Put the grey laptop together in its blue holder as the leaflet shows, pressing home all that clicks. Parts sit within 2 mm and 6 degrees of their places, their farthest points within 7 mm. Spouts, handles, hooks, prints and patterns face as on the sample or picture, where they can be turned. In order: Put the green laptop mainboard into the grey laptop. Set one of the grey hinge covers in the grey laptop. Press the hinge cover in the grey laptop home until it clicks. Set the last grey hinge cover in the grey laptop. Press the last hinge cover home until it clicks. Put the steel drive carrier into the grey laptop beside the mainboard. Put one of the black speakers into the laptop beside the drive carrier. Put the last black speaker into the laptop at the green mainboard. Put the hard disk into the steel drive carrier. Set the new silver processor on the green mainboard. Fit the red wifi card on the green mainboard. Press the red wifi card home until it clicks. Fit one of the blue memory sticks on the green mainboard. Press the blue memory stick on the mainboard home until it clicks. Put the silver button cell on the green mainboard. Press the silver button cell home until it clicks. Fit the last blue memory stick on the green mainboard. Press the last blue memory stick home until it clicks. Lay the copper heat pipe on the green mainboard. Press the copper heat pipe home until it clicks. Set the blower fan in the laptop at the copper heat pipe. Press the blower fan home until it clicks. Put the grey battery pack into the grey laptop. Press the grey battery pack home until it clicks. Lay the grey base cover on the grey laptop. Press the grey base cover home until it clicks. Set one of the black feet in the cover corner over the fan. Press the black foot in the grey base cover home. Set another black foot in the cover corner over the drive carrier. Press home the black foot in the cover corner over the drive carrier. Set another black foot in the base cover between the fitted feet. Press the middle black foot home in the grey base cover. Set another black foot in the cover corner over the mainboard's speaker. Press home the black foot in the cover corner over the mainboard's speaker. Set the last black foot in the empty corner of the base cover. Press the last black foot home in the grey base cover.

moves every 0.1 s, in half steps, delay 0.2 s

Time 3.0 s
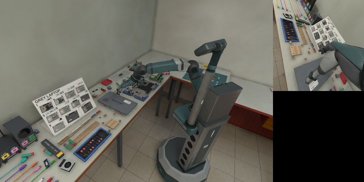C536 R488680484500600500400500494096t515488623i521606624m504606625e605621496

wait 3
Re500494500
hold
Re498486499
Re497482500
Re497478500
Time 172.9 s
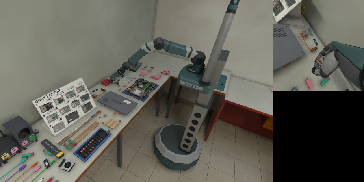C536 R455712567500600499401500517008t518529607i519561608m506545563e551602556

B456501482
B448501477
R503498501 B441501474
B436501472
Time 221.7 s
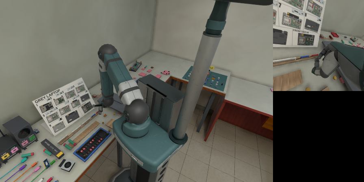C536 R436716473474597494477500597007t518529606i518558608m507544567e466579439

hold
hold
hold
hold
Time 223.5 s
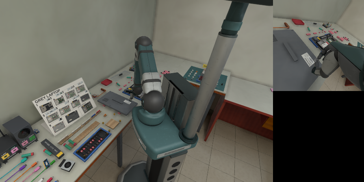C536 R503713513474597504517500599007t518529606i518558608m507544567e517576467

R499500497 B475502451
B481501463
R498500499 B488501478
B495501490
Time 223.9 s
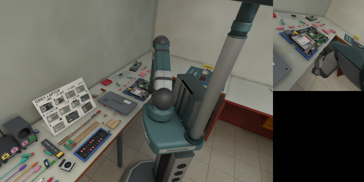C536 R536713521476597509535500594007t518529606i518558608m507544567e542576474

R496500499
hold
hold
hold
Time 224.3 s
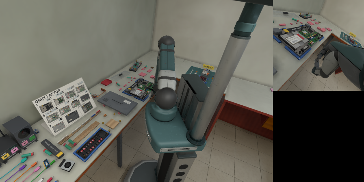C536 R544713522476597510538500592007t518529606i518558608m507544567e548576475

R503500524 B500500500
R506500552502502501500
R510500580
R513500598502504501500
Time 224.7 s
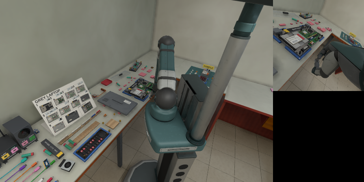C536 R544713524476597510538500592007t518529606i518558608m507544567e548576475

R513500604
R512498606502504501500t500502499
R514498606i501497499
R515500605502504501500t500503498m500500499
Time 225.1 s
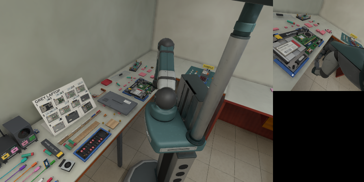C536 R546713543475596511540500592007t518529606i518558608m507544567e548581478

R515506605i501496498m500500498
R514516600504502501500i501495498m500500497
R512540585504502501500i501494497m500500497
R510558564i501495497
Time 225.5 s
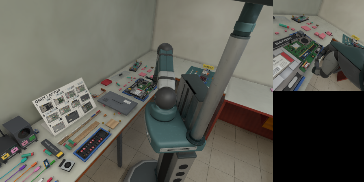C536 R548713565475596512542500591006t518530606i519559609m507544566e549590483

R508560536502502501500
R505548512
R502526499
Rt499500499i500497498m500500501
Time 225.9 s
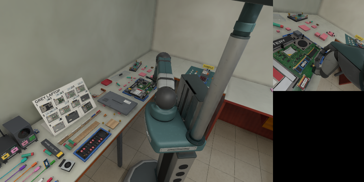C536 R550723580474596513543499590006t518530606i519559609m507544564e550607487

Rm500500502
R500500500m500500503
R500502500
R500514500
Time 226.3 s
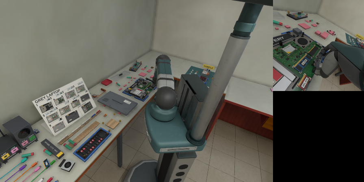C536 R550726580474596514543498590007t517530606i518559608m507544564e550610488

R500526500
R500528500t500501499m500499501
R500520500
R500510500
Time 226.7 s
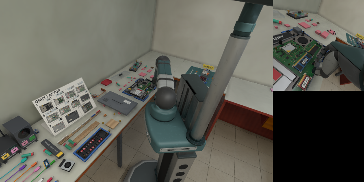C536 R550729580474596514543498590007t517529606i518559608m507544567e550613488

hold
hold
Ri500498500
Rt500500501i500499500
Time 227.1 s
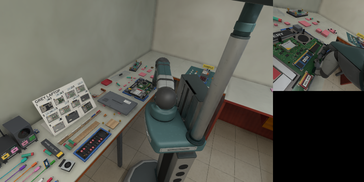C536 R550732580474596514543498590007t517529606i518559608m507543567e550616489

Rt500498501i500502500
Rt500495500i500505500
Rt499493501i499509499m500500502
Rt499493501m500500504
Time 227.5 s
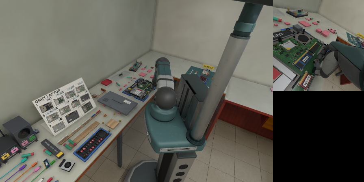C536 R550732580474596514543498590007t517529606i518559608m507543567e550615489

Rt500499500m499500505
Rt501503500m499500504
Ri500502501m500500503
hold
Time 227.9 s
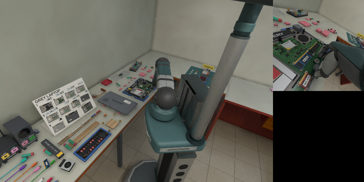C536 R550732580474596514543498590017t516522607i517567607m507543571e550616489

hold
hold
Ri499500500
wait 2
R498496499
R498490499t500505500i500495500
R499486502499496496500
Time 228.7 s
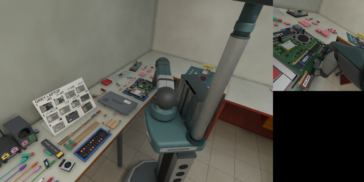C536 R550732580474596514543498590014t517526607i517568608m507543574e550615489

R500488500498492493500i501495500
R498488499497488491500i501495500
R498488499497486489500i501495500
R498490499495484488500t500501500i500495500
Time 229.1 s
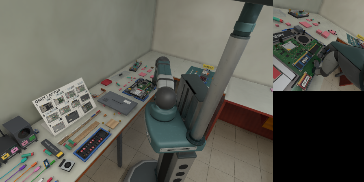C536 R550730580476596513540498592008t517531607i518564608m507543574e550614488

R498496499495484488500t500503500i500495500
R498502501497484489500t500503500i500495500
R498508499497484489500t500504500i501494500
R498510499497486489500t500503499i501494499
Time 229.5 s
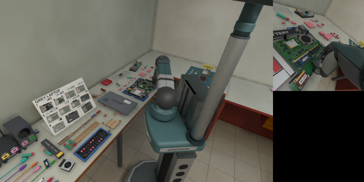C536 R550728580483598508530498595003t517532607i518558608m507543574e550612488

R498512499497488491500t500503499
R498516499497492495500t500503500
R498520499499496498500t500503500
R500522500t500504500
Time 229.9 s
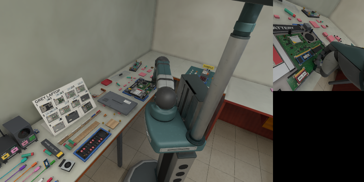C536 R550730579491599504519498598000t517537606i519551608m507543574e549614488

R500528500
R498536499
R499542498
R499542498
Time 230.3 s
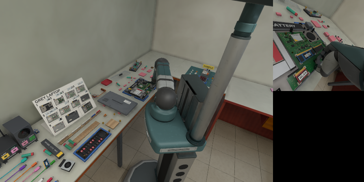C536 R550732580492600504518497598000t517539605i520550606m507543574e549617489

hold
Rt500497502i499503502
Rt501499502i500501502
R499536498t501500502i500500502m500500499
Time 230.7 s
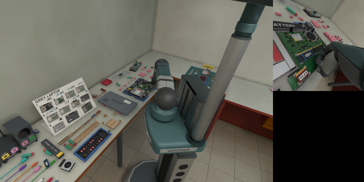C536 R550732580492600505518497598000t517539604i520550605m507543574e549618489

R499510498t501499503i499503503
R498480499t500496504i498509504m499500500
R495438496t500493503i498512503
R488402484501502502500m500500501
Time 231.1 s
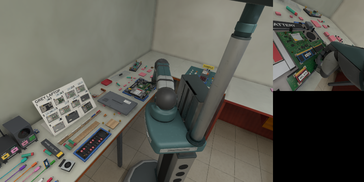C536 R550733580492600504518498598000t518538603i520550605m507543573e549617489

R469410457502504507500
R450438435503504509500
R438468421503506511500
R432488411502506513500
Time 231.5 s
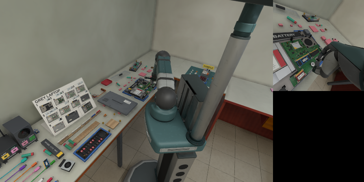C536 R547717576490599504519498598005t517532606i518562608m506543574e548600486

R429498408502506515500
R427500409502504515500
R426502411502502515500
R427502409502502515500
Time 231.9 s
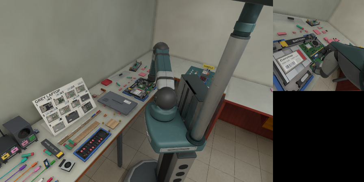C536 R533713558480598508523497597006t517532606i518562608m507543574e541587481

R429502410502502515500
R428502412502500515500
R428502412500498515500
R433500418500498515500
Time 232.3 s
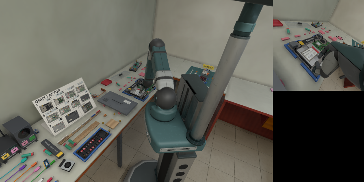C536 R518713539470595510525497597006t518532606i518562608m507543574e534581478

R446500434500498513500
R461502455500498508500
R478502477
hold
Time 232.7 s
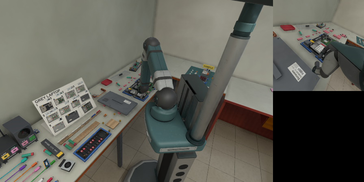C536 R505713523461591511524499597006t518532606i518562608m507543574e525579475

hold
hold
R498500499500500500500
hold
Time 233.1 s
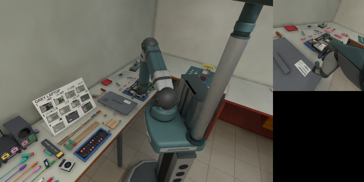C536 R502713520459591510523500597006t518532606i518562608m507543574e524579474

Rt501497504i499505506
Rt500486514i497518515
Rt500470518i497533517
Rt499463512i499536508
Rt498472504
Rt498485499i501511498
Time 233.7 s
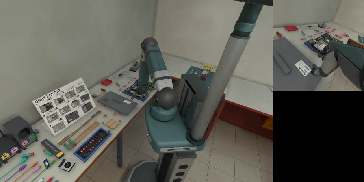C536 R502713520459591510523500597029t518518620i515581624m506543574e523579474

Rt498493498
Rt499497499
hold
B500500507
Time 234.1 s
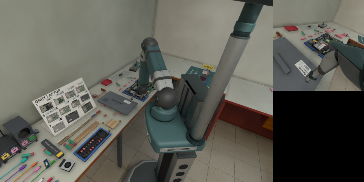C536 R502713520459591510523500597070t516490624i516606624m506543574e523579474

B500500522
B500500541
R498500499 B500500555
B500500561
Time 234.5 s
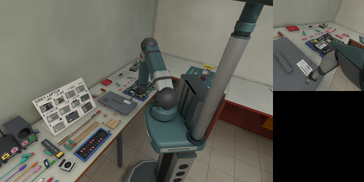C536 R499713518459591509521500598072t515488623i516606624m506543574e522579473

B500500559
B500500549
B500500533
B501500514
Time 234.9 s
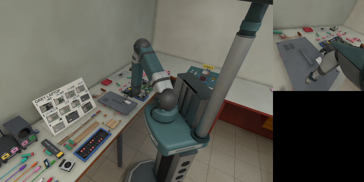C536 R481713507458591502504500600072t515488623i516606624m506543574e511579466

R502500501 B505500508
B513500516
R497500498 B522501530
B531501543
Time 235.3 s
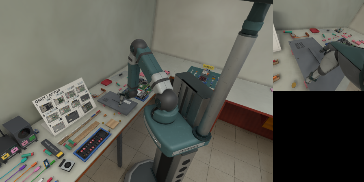C536 R474713501458591499498500600072t515488623i516606624m506543574e506579463

B539502552
B545502561
R498500499 B550503569
B554504575
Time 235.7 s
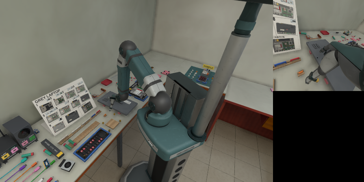C536 R452713486458590494486500599072t515488623i516606624m506543574e488579451

B557504578
R500500497500500500500 B558504577
B557504576
B554504575
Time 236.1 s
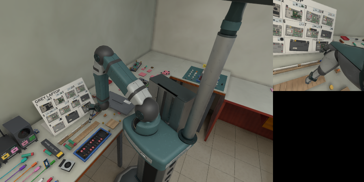C536 R416713451460591485465500594072t515488623i516606624m506543574e460579425

B551504570
B547503563
B540502553
R501498502 B533502544
